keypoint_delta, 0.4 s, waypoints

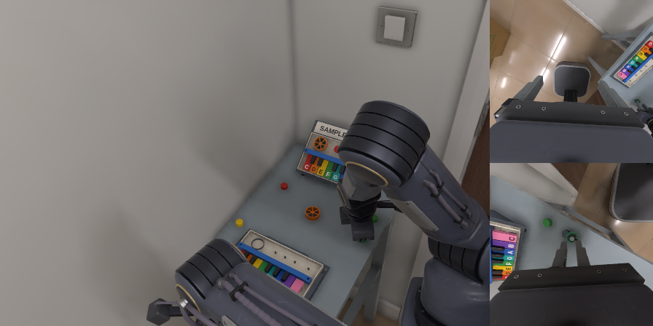R 188 847 639, 14 95 27, -6 28 -96, 17. L -86 637 261, 0 100 0, 14 0 99, 110. Base. Camera 901, -8 68 73, 99 12 0

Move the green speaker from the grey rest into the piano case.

R501509502501498505501501496 L500500500500500501500500501 B500500501
